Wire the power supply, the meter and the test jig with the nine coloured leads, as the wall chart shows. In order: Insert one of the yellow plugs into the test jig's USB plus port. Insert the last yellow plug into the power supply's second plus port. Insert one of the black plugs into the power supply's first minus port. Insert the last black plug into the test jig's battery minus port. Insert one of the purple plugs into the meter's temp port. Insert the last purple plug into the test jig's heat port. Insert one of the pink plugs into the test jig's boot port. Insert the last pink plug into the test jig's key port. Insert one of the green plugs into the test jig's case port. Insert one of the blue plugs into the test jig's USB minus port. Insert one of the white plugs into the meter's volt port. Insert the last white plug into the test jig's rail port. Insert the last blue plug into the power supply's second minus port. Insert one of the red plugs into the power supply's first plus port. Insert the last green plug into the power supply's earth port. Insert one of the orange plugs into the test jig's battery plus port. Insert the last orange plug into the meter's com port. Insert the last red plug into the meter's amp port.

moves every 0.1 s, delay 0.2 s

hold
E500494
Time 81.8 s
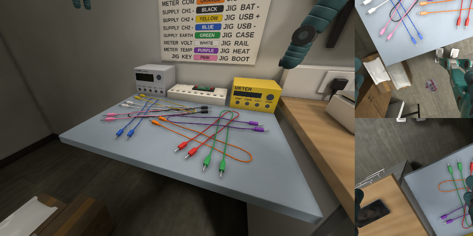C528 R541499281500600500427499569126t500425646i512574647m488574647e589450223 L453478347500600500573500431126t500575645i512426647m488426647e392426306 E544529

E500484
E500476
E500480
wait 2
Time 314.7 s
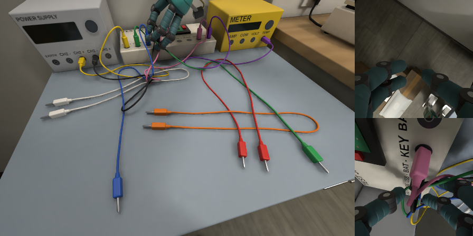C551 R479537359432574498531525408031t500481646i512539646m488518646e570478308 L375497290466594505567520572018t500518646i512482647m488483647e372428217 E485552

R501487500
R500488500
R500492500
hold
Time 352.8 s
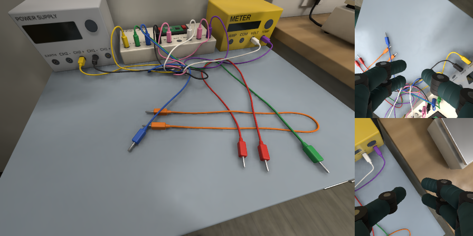C551 R577498345526594522594481472019t500481646i512518647m488517647e620448285 L444498313522595479431530566019t500518646i512482646m488482647e394444261 E485552

L455528465483494511500
L459539468484494511500
L465548473485495510500e494518497
L470553477486495510500
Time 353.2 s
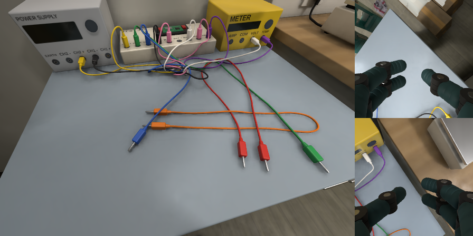C551 R577498345526594522594481472019t500481646i512518647m488517647e620448285 L424507297511590457421534551019t500518646i512482646m488482647e387446254 E485552

L476553482488496509500
L482549485490497508500
L487538489493498507500
L492527493494498506500
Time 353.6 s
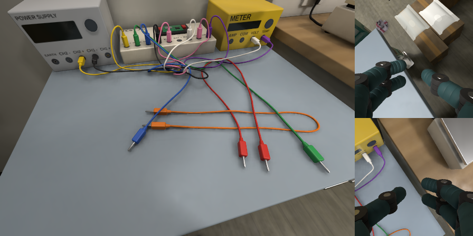C551 R577498345526594522594481472019t500481646i512518647m488517647e620448285 L411528287503580441413531538019t500518646i512482646m488482647e386456254 E485552

L496514497496499504500
L499505499
hold
hold
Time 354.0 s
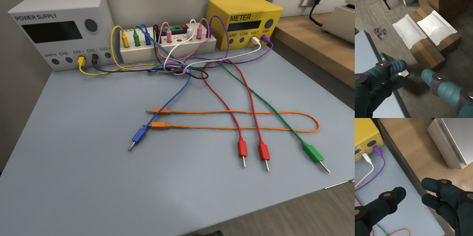C551 R577498345526594522594481472019t500481646i512518647m488517647e620448285 L408538284499575434410528534019t500518646i512482646m488482647e389463257 E485552

hold
B498497495
L500500500 B492491484
B485485470
B479478458
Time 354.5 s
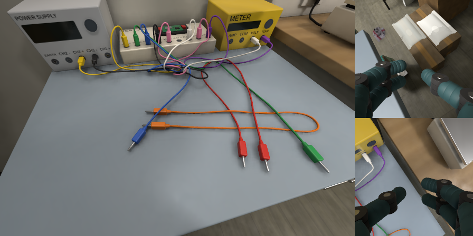C551 R577498345526594522594480472019t500481646i512518647m488517647e620448285 L408538284498576435410528534019t500518646i512482646m488482647e389463257 E485552

B474473448
B470470442
B468468437
B468468437
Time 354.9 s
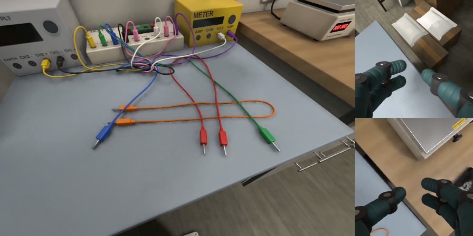C551 R577498345526594522594480472019t500481646i512518647m488517647e620448285 L408538284498576435410528534019t500518646i512482646m488482647e389463257 E485552

B470470440
B473473446
B477477454
B482482464
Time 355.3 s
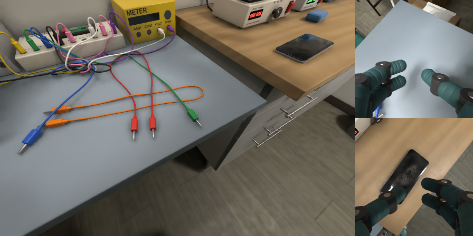C551 R577498345526594522594481472019t500481646i512518647m488517647e619448285 L408538284498576435410528534019t500518646i512482646m488482647e388463257 E485552

B489488477
B496495490
hold
hold
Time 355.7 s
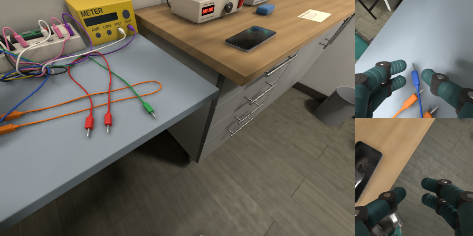C551 R577498345525594522594481472019t500481646i512518647m488517647e619448285 L408538284498576435410527534019t500518646i512482646m488482647e388463257 E485552

hold
hold
hold
hold
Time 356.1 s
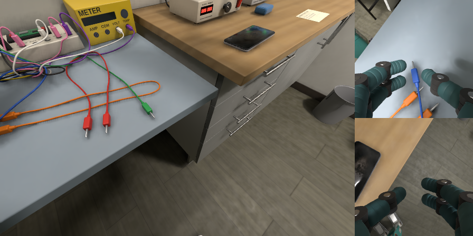C551 R577498345526594522594480472019t500481646i512518647m488517647e620448285 L408538284498576435410528534019t500518646i512482646m488482647e389463257 E485552

hold
hold
hold
E509496
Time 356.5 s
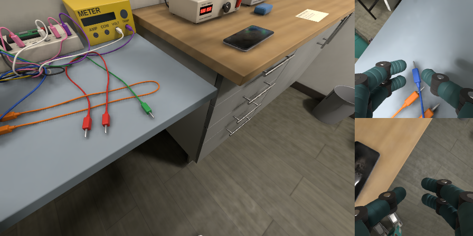C551 R577498345526594522594480472019t500481646i512518647m488517647e620448285 L408538284498576435410528534019t500518646i512482646m488482647e389463257 E485552

E532483
E565464
E595447
E613437
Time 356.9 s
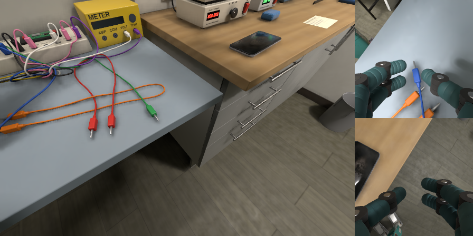C549 R584498339527594520592481466019t500481646i512518647m488517647e623448276 L412539290494576435413528541019t500518646i512482646m488482647e390464264 E489550

E612438
E592450
E558468
hold
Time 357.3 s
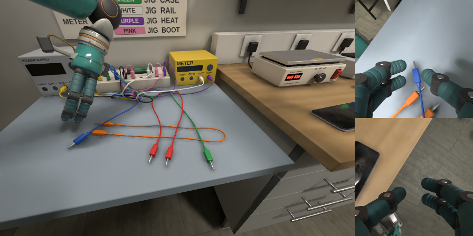C535 R621503287533594506568481429019t500481646i512518647m488517647e628453213 L445543319466576444440528575019t500518646i512482646m488482647e414468305 E516536

hold
hold
hold
hold
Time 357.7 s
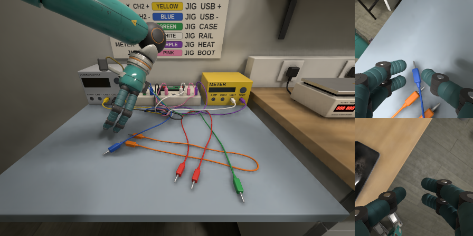C530 R628504268534594501557481420019t500481646i512518647m488517647e625454194 L458545325458576450451528583019t500518646i512482646m488482647e426470315 E524531

hold
L498503498
L497507497500499500500
L497513498
L499516499
L500511499
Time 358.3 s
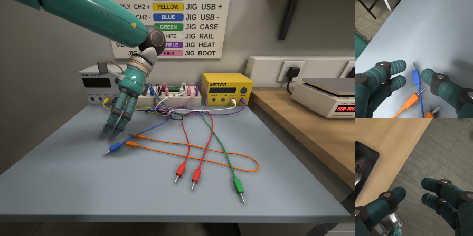C530 R628504268534594501557481420019t500481646i512518647m488517647e624454194 L458547324459576450450528582019t500518646i512482646m488482647e425470315 E524531

L500504500
hold
hold
hold
L501502499500502500500
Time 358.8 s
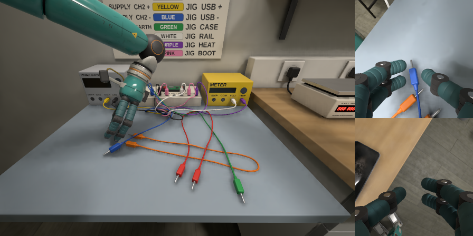C530 R628504268534594501557481420019t500481646i512518647m488517647e625454194 L457550324459576450450528582019t500518646i512482646m488482647e426473315 E524531

L501504498500503500500
L502506498500504501500
L502506498500504501500
L501505498500504500500
L501505499500504500500
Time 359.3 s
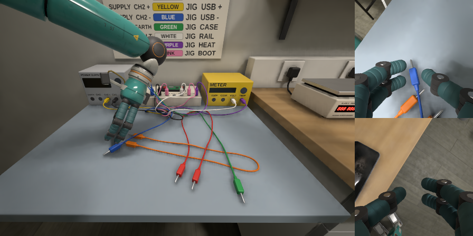C530 R628504268534594501557481420019t500481646i512518647m488517647e625454194 L458552323456576451454528584019t500518646i512482646m488482647e427474315 E524531

L501506499500504500500
L501506499
L500505500
L500505500
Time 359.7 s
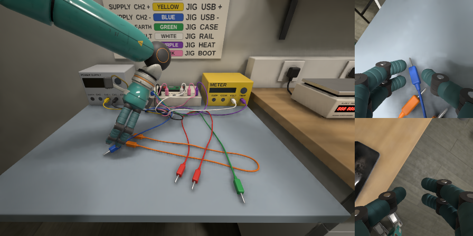C530 R628504268534594501557481420019t500481646i512518647m488517647e625454194 L458554323453575454459528587019t500518646i512482646m488482647e429475315 E524531

L500505500
L500505500
L500506500
L500506500
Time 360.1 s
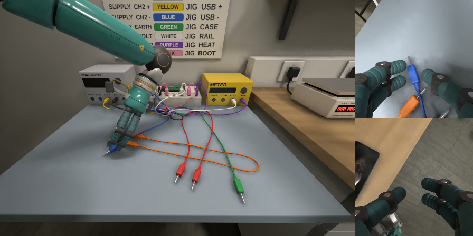C530 R628504268534594501557481420019t500481646i512518647m488517647e625454194 L458557323453575454459528587019t500518646i512482646m488482647e430476315 E524531

L500500500
hold
Lt500502501
hold
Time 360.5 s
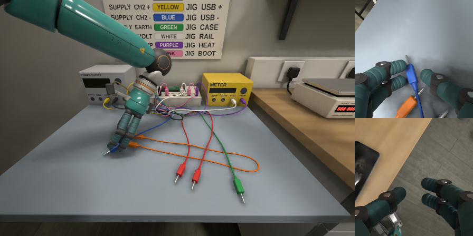C530 R628504268534594501557481420019t500481646i512518647m488517647e625454194 L458558323453575454459527587017t500517645i512482646m488482647e430477315 E524531

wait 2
L500501500t500497500i500503500m500503500
L500502500t500495500i500505500m500505500
L500503500t500495500m500505500
L500503499t500495500i500505500m500505500
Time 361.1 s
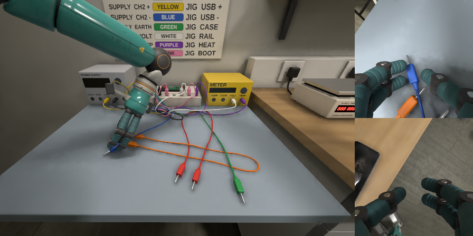C530 R628504268534594501557481420019t500481646i512518647m488517647e624454194 L458557323453575454459527587016t500517645i512484646m488484647e430477315 E524531

Lt500496500i500505500m500505500
L500502499t500501500i500505500m500501500
Li500505500
Li500505500
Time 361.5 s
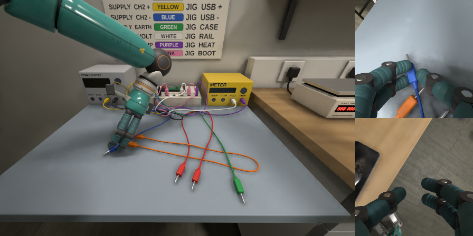C530 R628504268534594501557481420019t500481646i512518647m488517647e624454194 L458558323453575454459527587005t500511645i512490647m488488647e430477315 E524531

Lt500495498i500503498m500505498
L499501500t500483492i500512494m500515494
L499498500t500472483i500520488m500524488
L500494500t500471481i500521488m500527485
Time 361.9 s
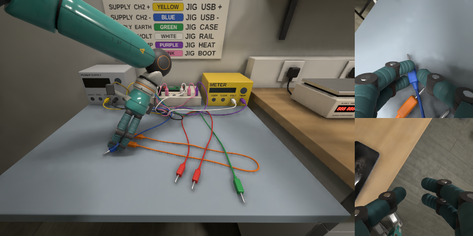C530 R628504268534594501557481420019t500481646i512518647m488517647e624454194 L458558323453575454459528587003t500511645i512493646m488488647e430477315 E524531

L500490500t500476485i500514492m500527486
L500487500t500483491i500508496m500523489
L500485500t500489496i500503499m500519492
L501485500t500492497i500501500m500516493
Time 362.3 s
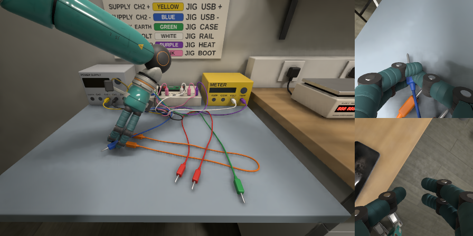C530 R628504268534594501557481420019t500481646i512518647m488517647e624454194 L458555323453575454459527587000t500506642i512502641m488487647e429476315 E524531

L500488500
L500492500
hold
hold
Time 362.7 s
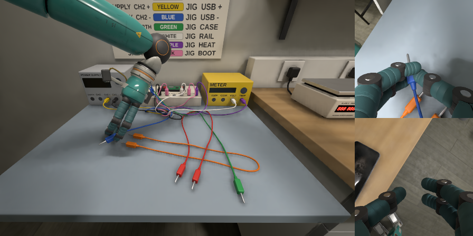C530 R628504268534594501557481420019t500481646i512518647m488517647e624454194 L458550323453575454459527587000t500508644i512501643m488487647e428472316 E524531

L500500500
hold
L500498500499501499500
L499489501498503497500
L497477504496506494500t500490496i500503499m500517493
L492463509491510489500e488477499
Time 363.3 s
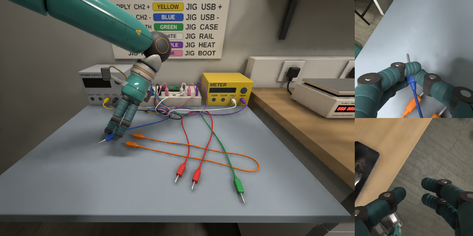C530 R628504268534594501557481420019t500481646i512518647m488517647e624454194 L458549323453575454460528587000t500508644i512501643m488487647e427472316 E524531

L488454514485514485500e492468499
L483452520482518482500e495464498
L479457524483521479500t500487494i500505497m500519491e495468498
L474468529487523475500t500484492i500507496m500521490e488476496
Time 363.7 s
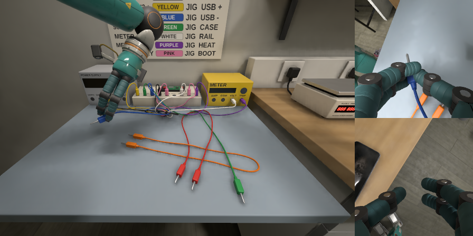C530 R628504268534594501556481420019t500481646i512518647m488517647e624454194 L455535326458576450477544587000t500508644i512501643m488488647e423462315 E524531

L470479531493524472500t500489495i500503498m500518492e479487494
L468490532500525471500e470492491
L468495532507526470500
L470500529513526472500t500488494i500504498m500519491
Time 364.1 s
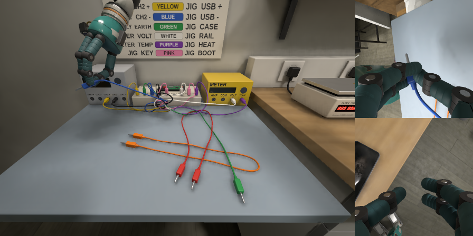C530 R628504268534594501557481420019t500481646i512518647m488517647e624454194 L445520338468579448523560576000t500508644i512501643m488488647e418452313 E524531

L472499527519526473500t500485492i500507497m500522490
L473502525524525476500t500481490i500509495m500524488
L474506523527524478500t500479488i500511494m500526487
L476511521531523480500t500476485i500513492m500529484
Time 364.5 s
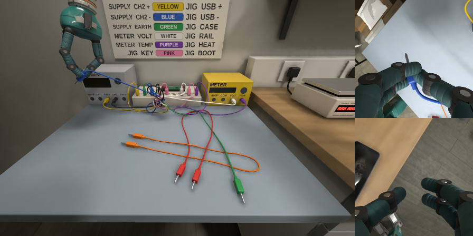C530 R628504268534594501557481420019t500481646i512518647m488517647e624454194 L433520351489595471571528565000t500508644i512501643m488488647e400449306 E524531

L479516518533522482500t500473483i500514491m500531483
L482521515534520486500t500474483m500531482
L484526513534517488500
L489523509528512491500t500474484
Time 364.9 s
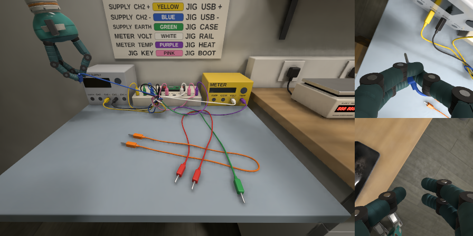C530 R628504268534594501557481420019t500481646i512518647m488517647e625454194 L424524361516598512590481538000t500507644i512504642m488488647e379447291 E524531

L493518505520508494500
L495516503515506496500
L496516502514505496500
L497515503514505496500
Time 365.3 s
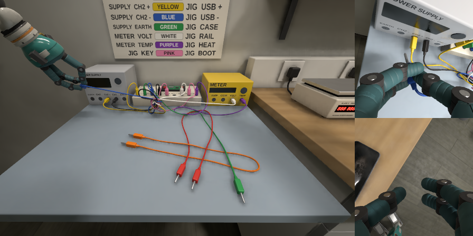C530 R628504268534594501557481420019t500481646i512518647m488517647e625454194 L420533366534583544591459508000t500507644i512504642m488488647e371448281 E524531

L497514503513505497500
L497513503511504498500t500478487i500511494m500530484
L498512503509503499500t500481489i500509495m500528485
L499512502507502499500t500484492i500506497m500525488
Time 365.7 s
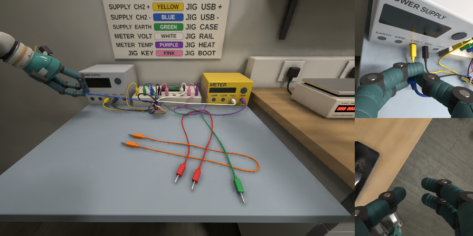C530 R628504268534594501557481420019t500481646i512518647m488517647e624454194 L418539368542571557588454493000t500507644i512504642m488488647e369452280 E524531

L499511502507502499500t500490496i500502499m500520491
L498511502508503499500t500491496i500501499m500519491
L498511502508503499500
L496512502507502499500t500489495
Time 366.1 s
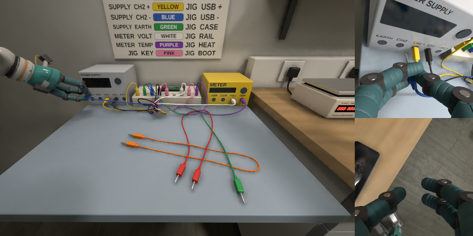C530 R628504268534594501557481420019t500481646i512518647m488517647e624454194 L418544369545563564587454484000t500508644i512503642m488488647e366462277 E524531

L497516504506501499500
L497520504
L499514503502500500500
hold
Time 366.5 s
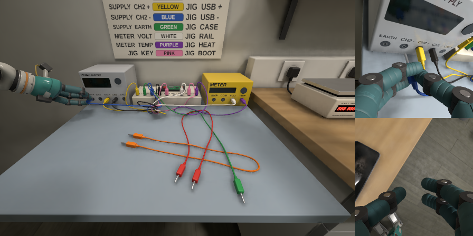C530 R628504268534594501557481420019t500481646i512518647m488517647e624454194 L417549370548555568586454477000t500508645i512502642m488488647e363477272 E524531

hold
hold
hold
hold
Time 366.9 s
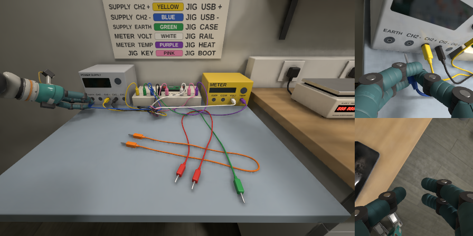C530 R628504268534594501557481420019t500481646i512518647m488517647e624454194 L417553371548554569586455476000t500508645i512502642m488488647e363482271 E524531

L501499500
hold
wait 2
L501500501501502500500
L502501503502504500500
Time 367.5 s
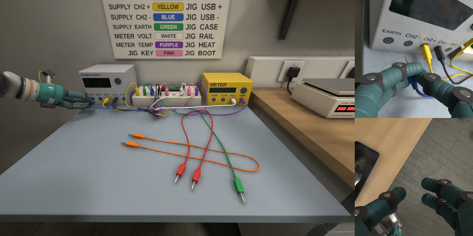C530 R628504268534594501557481420019t500481646i512518647m488517647e624454194 L417552371548554569586455476000t500508645i512502642m488488647e363482271 E524531

L502502504503504500500
L501502504503504500500
L501501504503504500500
L501500504
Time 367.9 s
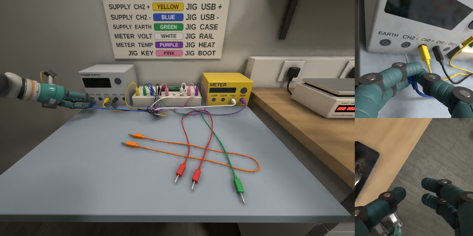C530 R628504268534594501557481420019t500481646i512518647m488517647e624454194 L418552372551552569585456471000t500508645i512502642m488488647e364486270 E524531

L500500505
L500500505
L500501505
L500500505
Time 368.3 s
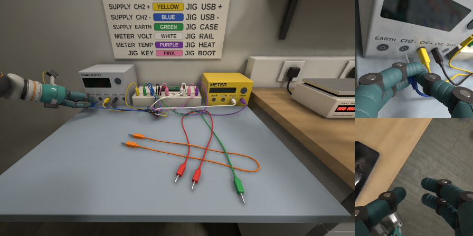C530 R628504268534594501557481420019t500481646i512518647m488517647e624454194 L418553374553550568584457467000t500508645i512502642m488488647e365491270 E524531

L500500505
L500500505
L499500505
L499499505
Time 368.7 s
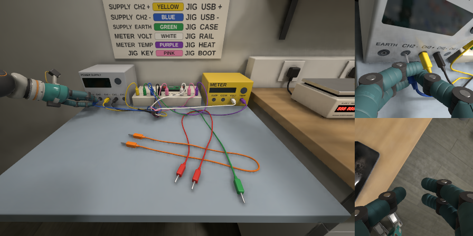C530 R628504268534594501557481420019t500481646i512518647m488517647e624454194 L418553376553550568584456467000t500508645i512502642m488488647e366492271 E524531

L500500503
L500500502t500488494i500504498m500520490
Lt500484492i500506497m500522489
Lt500481490i500508495m500525487
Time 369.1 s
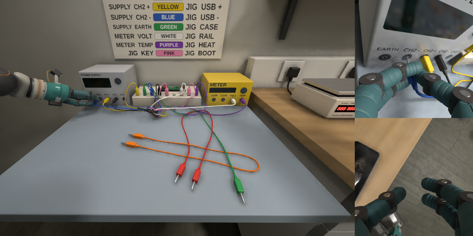C530 R628504268534594501557481420019t500481646i512518647m488517647e624454194 L418553378553550568584456467000t500509645i512502642m488488647e367492273 E524531

Lt500478488i500510494m500527486
L499500503t500472481i500513492
L499500506t500471480i500513491m500528485
L499500509i500513492
